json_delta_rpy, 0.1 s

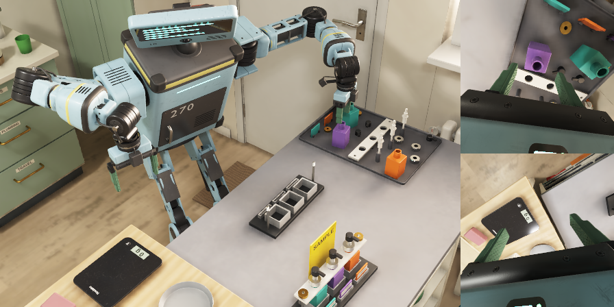R 403 -362 324, 0 0 -100, 0 100 0, 110. L 352 493 144, 0 -1 -100, -44 90 -1, 68. Base. Camera 1574 -738 1362, -67 40 -63, 55 83 -6

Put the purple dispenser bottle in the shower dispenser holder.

{"left": {"position": {"x": 0.0, "y": 0.1, "z": -3.0}}}
